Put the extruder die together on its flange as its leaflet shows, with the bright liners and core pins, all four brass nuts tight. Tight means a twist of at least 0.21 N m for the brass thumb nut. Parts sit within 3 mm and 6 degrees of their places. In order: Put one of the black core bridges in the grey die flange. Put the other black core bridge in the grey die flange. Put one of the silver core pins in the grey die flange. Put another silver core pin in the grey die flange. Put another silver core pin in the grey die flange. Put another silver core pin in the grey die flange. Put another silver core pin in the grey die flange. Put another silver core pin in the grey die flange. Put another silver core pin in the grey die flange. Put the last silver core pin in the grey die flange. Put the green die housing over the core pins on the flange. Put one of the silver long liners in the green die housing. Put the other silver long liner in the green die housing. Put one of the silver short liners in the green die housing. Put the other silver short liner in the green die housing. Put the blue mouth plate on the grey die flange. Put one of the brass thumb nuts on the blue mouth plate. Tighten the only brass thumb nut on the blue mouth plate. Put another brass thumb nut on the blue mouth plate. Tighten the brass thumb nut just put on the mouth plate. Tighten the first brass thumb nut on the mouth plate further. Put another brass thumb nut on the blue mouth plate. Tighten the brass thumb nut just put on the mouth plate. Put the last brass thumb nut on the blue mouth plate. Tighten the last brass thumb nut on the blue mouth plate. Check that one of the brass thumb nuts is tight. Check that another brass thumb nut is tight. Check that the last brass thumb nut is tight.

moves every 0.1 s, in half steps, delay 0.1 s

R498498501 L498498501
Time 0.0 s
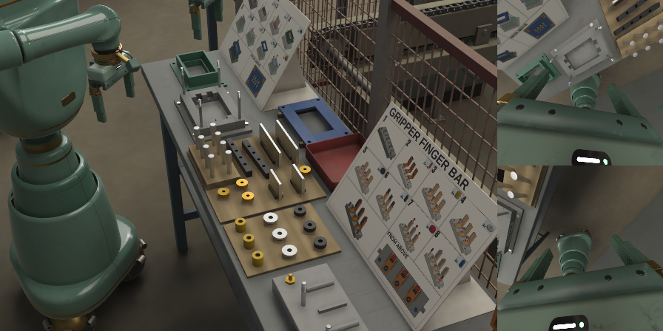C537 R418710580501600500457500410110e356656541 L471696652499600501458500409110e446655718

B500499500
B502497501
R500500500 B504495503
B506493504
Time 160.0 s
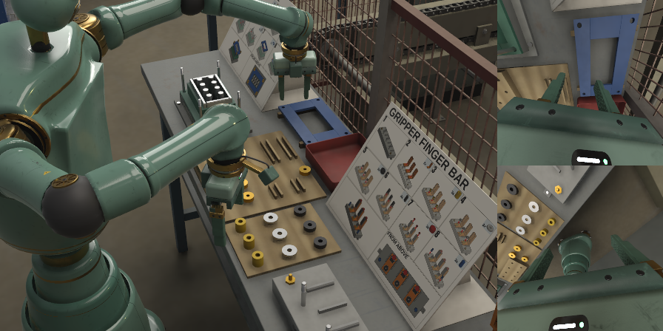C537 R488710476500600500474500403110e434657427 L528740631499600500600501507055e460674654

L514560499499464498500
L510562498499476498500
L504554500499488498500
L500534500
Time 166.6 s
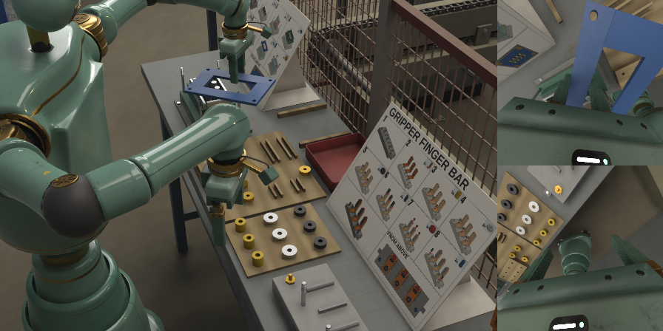C537 R488710476500600500474500403110e434657427 L489728640500600499457500410035e427676679

L483498522500538500500
L483500522500536500500
L485498521500536500500
L485498523498538501500
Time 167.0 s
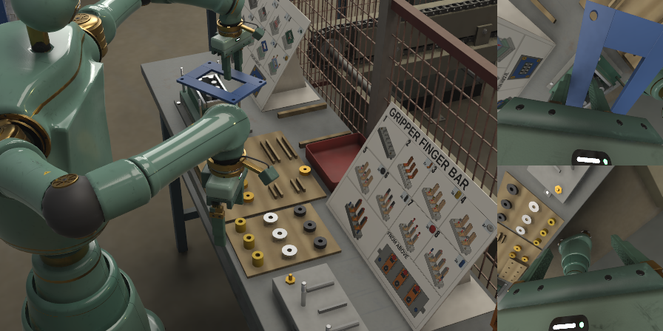C537 R488710476500600500474500403110e434657427 L485728645501600500433500426035e422677681

L486498525498538501500
L485500527500536500500
L485500527500536500500
L486502525501534502500
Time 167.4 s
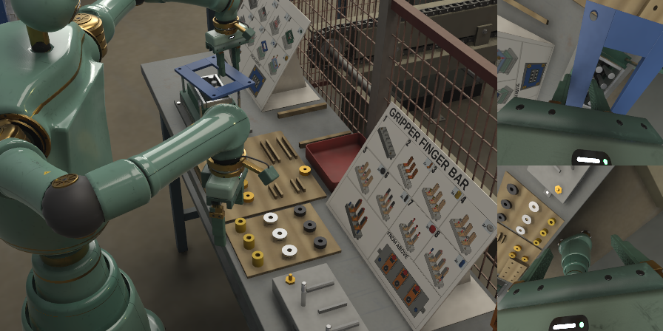C537 R488710476500600500474500403110e434657427 L483729650501600500415500447035e417677682

L490508519501526502500
L494516511500516500500
L495512504
L498504501501502502500
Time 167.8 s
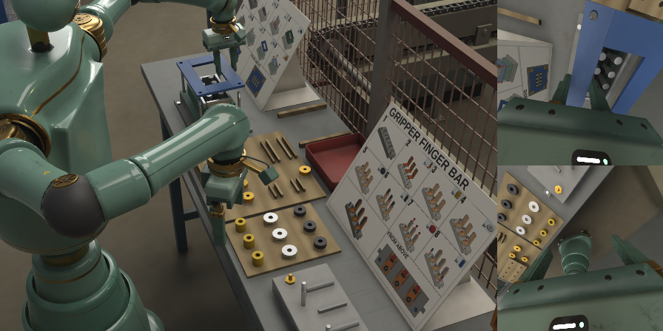C537 R488710476500600500474500403110e434657427 L481731655501600500406501465035e413678683

hold
L499498498499500503500
hold
hold
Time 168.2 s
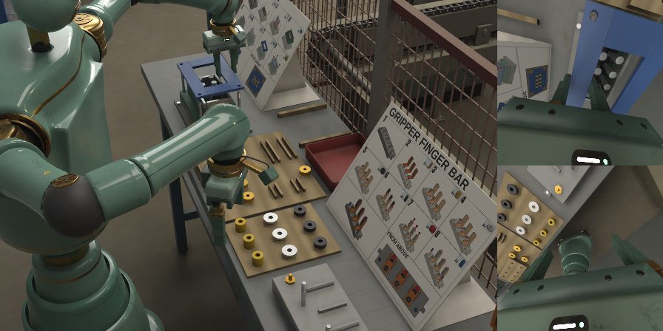C537 R488710476500600500474500403110e434657427 L481732655500600500406500466035e413678683

hold
hold
hold
L497498499
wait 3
L497498499501500502500
L497502499503500503500
